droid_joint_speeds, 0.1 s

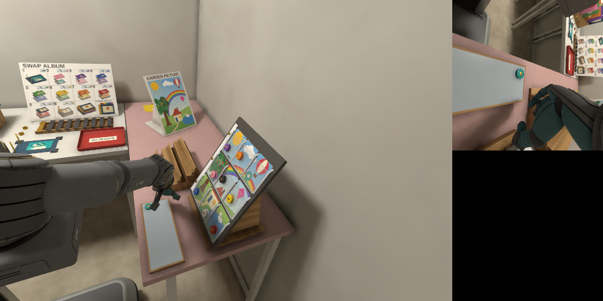R joints 65 66 67 125 -61 29 -96, 426 65 60, 56 0 -83, -47 83 -32, 19, tips 14 17 91, 14 62 91, 6 37 62. Torso joints 579. Base. Camera 333 -450 611, 39 73 -56, 91 -40 11

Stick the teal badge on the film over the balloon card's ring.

[-0.14, 0.08, 0.07, -0.16, 0.47, 0.62, 0.06, 0.76, 0.000, 0.000, 0.000, 0.000, 0.000, 0.000, 0.000, 0.000, 0.000, 0.000, 0.000, 0.000, 0.00]
